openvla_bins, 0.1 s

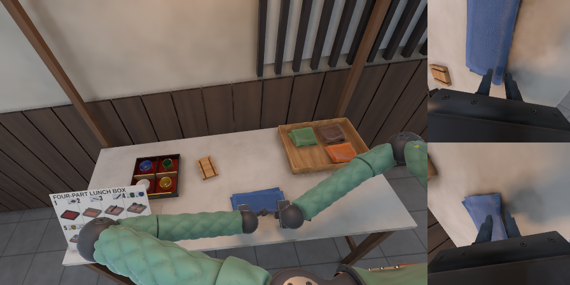R 307 323 1074, 6 20 98, 10 97 -21, 27. L 137 342 1080, 5 20 98, 10 97 -20, 27. Base. Camera 1878, -10 -66 -74

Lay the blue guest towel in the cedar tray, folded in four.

123 122 120 116 130 128 72 122 122 119 118 129 129 73 128 128 128
